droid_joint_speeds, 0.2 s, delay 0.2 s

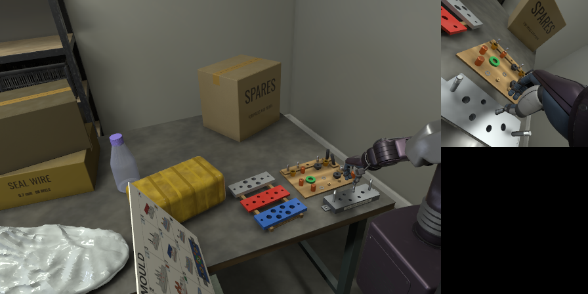R joints 114 52 -122 123 52 -58 76, 501 -157 64, 8 -5 -100, 99 15 7, 16, tips 12 24 105, 19 53 106, 5 53 105, -8 34 55, -18 33 50. Torso joints 480. Base. Camera -256 405 741, 84 -14 -52, -20 -98 -7

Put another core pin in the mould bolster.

[-0.26, -0.50, 0.14, -1.10, 0.54, 0.25, -0.58, 0.81, 0.000, 0.000, 0.000, 0.000, 0.000, 0.000, 0.000, 0.000, 0.000, 0.000, 0.000, 0.000, 0.000, 0.000, 0.000, 0.000, 0.000, 0.000, 0.00]
